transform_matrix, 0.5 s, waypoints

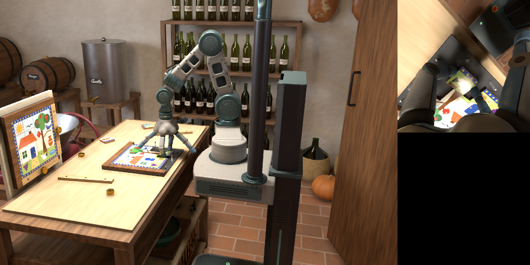R 359 -109 858, 0 0 -100, -1 100 0, 50, tips 0 -33 157, 125 0 137, 0 36 157, -125 0 137. Base. Camera -165 1301 1510, 24 -90 -35, -97 -26 0
matrix: -1.000 -0.007 0.003 0.359 -0.007 1.000 -0.002 -0.109 -0.003 -0.002 -1.000 0.858; gripper: 0.050; thumb: 0.000 -0.033 0.157; index: 0.125 0.000 0.137; middle: 0.000 0.036 0.157; ring: -0.125 0.000 0.137
base: 0.000 0.000 0.000

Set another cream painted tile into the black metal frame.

matrix: -1.000 -0.008 0.001 0.358 -0.008 0.989 0.149 -0.109 -0.002 0.149 -0.989 0.865; gripper: 0.080; thumb: 0.000 -0.050 0.158; index: 0.124 0.000 0.138; middle: 0.000 0.049 0.157; ring: -0.124 0.000 0.137
